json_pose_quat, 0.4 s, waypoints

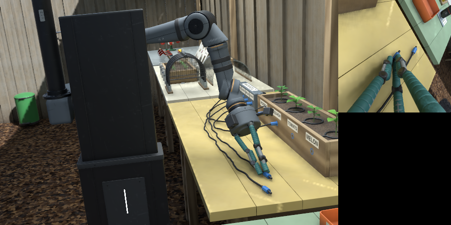R -190 -423 19, -70 -15 -70, -68 -14 72, 11. Base. Camera -1218 -91 526, 96 -6 -28, -9 -99 -9
{"arm": {"position": [-0.190, -0.423, 0.019], "rotation": [0.303, 0.716, -0.580, -0.244], "gripper": 0.011}, "base": [0.000, 0.000, 0.000]}

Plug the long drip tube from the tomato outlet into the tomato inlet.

{"arm": {"position": [-0.191, -0.425, 0.031], "rotation": [0.301, 0.717, -0.580, -0.240], "gripper": 0.000}}
